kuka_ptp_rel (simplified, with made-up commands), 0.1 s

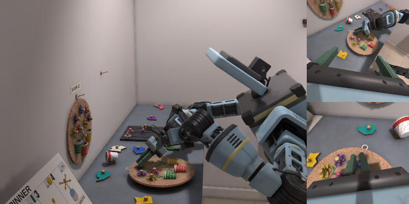R joints 111 12 -85 90 -143 59 57, 644 79 846, 67 39 -63, 50 -86 0, 14. L joints 65 82 -3 113 124 -72 150, 464 341 1049, 40 -71 -58, -86 -50 1, 110. Torso joints 306. Base. Camera 352 1472 1506, 16 -95 -26, -99 -16 -1

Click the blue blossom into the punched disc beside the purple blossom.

R: PTP_REL {A1 0.03, A2 0.09, A3 0.04, A4 0.21, A5 0.04, A6 0.11, A7 0.02}
R: GRIP(12.6)
L: PTP_REL {A1 -0.13, A2 0.07, A3 0.11, A4 0.05, A5 0.05, A6 0.06, A7 0.00}
